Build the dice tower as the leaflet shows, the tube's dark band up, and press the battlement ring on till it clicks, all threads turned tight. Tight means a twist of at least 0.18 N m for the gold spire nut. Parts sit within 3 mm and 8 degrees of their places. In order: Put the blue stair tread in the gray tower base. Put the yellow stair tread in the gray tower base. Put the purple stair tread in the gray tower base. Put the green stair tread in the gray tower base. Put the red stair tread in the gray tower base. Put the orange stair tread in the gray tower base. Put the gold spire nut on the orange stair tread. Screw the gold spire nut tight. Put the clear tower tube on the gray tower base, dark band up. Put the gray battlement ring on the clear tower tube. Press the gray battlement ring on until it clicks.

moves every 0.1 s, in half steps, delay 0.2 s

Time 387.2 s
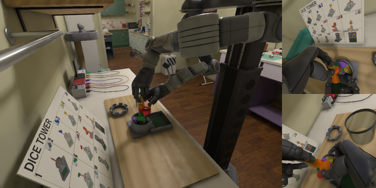C527 R500593404441542431440536572035t516512624i515581626m506543574r490540566l479539559e604573471 L494581396501600507560494580011t515469625i524445626m506439626r490457556l478458550e532511343

R502514506 L502500504500588500500t499487496e543482439
L504500504500588500500e547478440
Rt484514497 L504500504502588500500m500513494e549476444
L504502502502586500500t498488496m500512494
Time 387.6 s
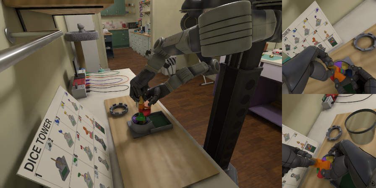C527 R500593404441542431440536572035t515513624i515581626m506543574r490540566l479539559e604573471 L494581397505600505597493525011t515468624i524445625m505439626r490457556l478458550e541508330

L506502502500580500500e532474471
Rt485514497 L506502502500572500500
R500514506 L504502502500568500500
L502502500500564500500
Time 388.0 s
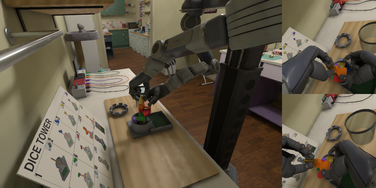C527 R500593404441542431440536572035t515513624i515581626m506543574r490540566l479539559e604573471 L495581397507600501593494463011t515467624i524445626m505438626r490457556l478458550e549502321

L502502500500560498500
Rt486513497 L502500500500564498500e511568487
L502500500502570500500e508596495
L504500500502576500500t500492498i500501499m501510495
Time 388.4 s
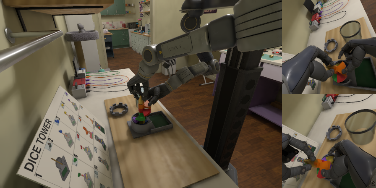C527 R500593404441542431441536572035t515513624i515581626m506543574r490540566l479539559e604573471 L496581397507600497565493424011t514468624i524446625m505438626r490457556l478458550e552503318

Rt487513497 L504500500500582500500m501510496
L504502500498588500500t500493498e461526541
L504502500500590500500i500501500
L504500498500590500500t500490497m500512494e449502556
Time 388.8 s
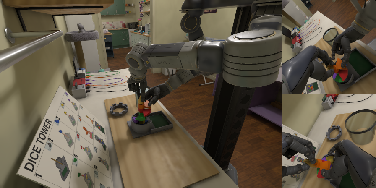C527 R500593404441542431440535572035t515513624i515581626m506543574r490540566l479539559e604573471 L496581396505600495512494401011t514468624i524446625m506438626r490457556l478458550e551519320

Rt487512498 L504500498500590500500t500488497i500502500m500512494
Rt488512498 L502500498498588500500t501487496i499502499
L502500498498588500500e452480570
L502500498500584500500
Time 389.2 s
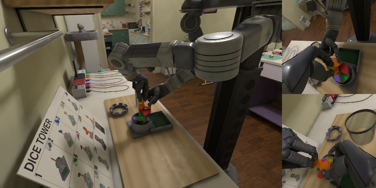C527 R500593404441542431441536572035t515512624i515581626m506543574r490540566l479539559e604573471 L497581396501600494447495415011t514469624i524447625m507439626r490457556l478458550e540521332

L502500498500572500500i500501500e472480554
Rt489513498 L502500498498552500500
L502500500498526500500
hold
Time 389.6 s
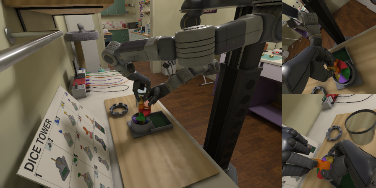C527 R500593404441542431441536572036t515512624i515581626m506543574r490540566l479539559e604573471 L496581395497600495410495458011t514469624i524447625m507439626r490457556l478458550e532517345

hold
Rt489513498 L502500500500500500500
hold
hold
Rt489513498
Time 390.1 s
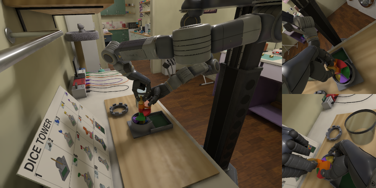C527 R500593404441542431440535572035t516512624i515581626m506543574r490540566l479539559e604573471 L496581395497600495407495464011t515469624i524447625m507439626r490457556l478458550e531516348

Lt500490498m499508496
R500514504 Lt500497499i500501500m500502499
Rt489513498 Lt500501500i500499500m500499500
Rt489513498 Lt500502500i500497500m500497500
Lt500503500i500495500m500495500
R500514504t489513498 Lt500504500i500494500m500495500
Lt500508500i500486501m500492500r500500503l500501501
Lt501506500m500494500r500502506l501502505
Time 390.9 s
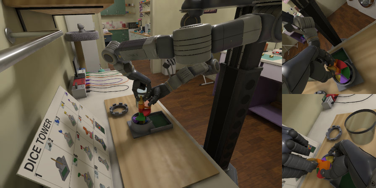C527 R500594404441542431440535572035t516512625i515581626m506543574r490540566l479539559e604573471 L497581395497600495407495464017t514473624i524445625m506437626r490457556l478458550e531516348

Rt489513498 Lt501501500i500490500r500502504l500502504
Lr500502506l501501506
L500500502500496502500t500498500
L500500502498482506500r500501504l501500504
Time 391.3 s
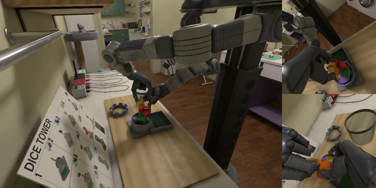C527 R501594404441542431440535572035t517512625i515581626m506543574r490540566l479539559e604573471 L497581395497600495407495464033t515479624i524431626m507430626r490458561l478460554e531516348

L502502502497466508500r500500502
R500514504 L502504504497448508500
L500504504495430508500r500500501e526500450
L500504506493410507500
